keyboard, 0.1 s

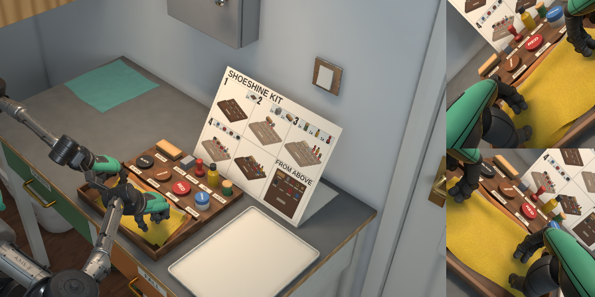R -187 1133 1031, 0 100 1, 57 0 82, 24, tips 15 27 124, 24 66 126, 6 67 125, -10 40 66, -21 39 59. L -306 1133 1150, 0 100 0, -79 0 -61, 25, tips 15 -27 124, 24 -67 125, 7 -67 125, -10 -41 66, -22 -39 60. Base. Camera 1172, 0 65 76, 100 -1 0

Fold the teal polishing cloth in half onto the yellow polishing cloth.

R> r11 w1 L> r10 w2
